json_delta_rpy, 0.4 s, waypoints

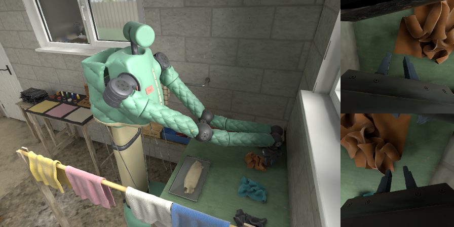R 922 188 863, 0 0 -100, 94 34 0, 30. L 929 300 858, 0 0 -100, -100 7 0, 32. Base. Camera 765 -1029 1974, -37 77 -53, 92 40 -6

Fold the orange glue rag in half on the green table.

{"right": {"position": {"x": -1.7, "y": -1.7, "z": 1.3}}, "left": {"position": {"x": -0.3, "y": -0.5, "z": 0.6}}, "base": {"forward": -0.1, "left": 0.0, "turn_left": 0.0}}
